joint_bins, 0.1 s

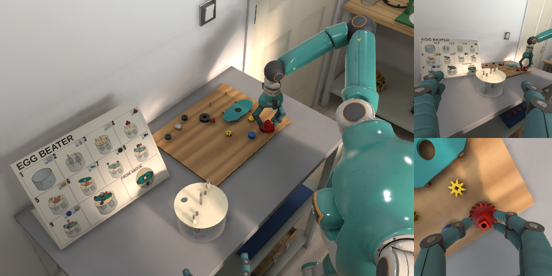R joints 85 126 -90 128 -81 64 2, 277 -478 47, 0 0 -100, -96 -29 0, 36, tips 0 -27 145, 12 26 146, -12 26 147. L joints 25 41 18 117 -69 66 -135, 453 196 197, 36 -93 -7, -93 -37 0, 126, tips 0 75 145, 12 -74 147, -12 -74 147. Torso joints 447. Base. Camera 457 701 1170, 3 -69 -72, -100 -4 0

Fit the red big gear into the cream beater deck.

127 128 128 128 127 127 128 73 128 128 128 128 128 128 128 128 128 128 128 128 128 128 128 128 255 128 128 128 128 128 128 128 128 128 128 128 128 128
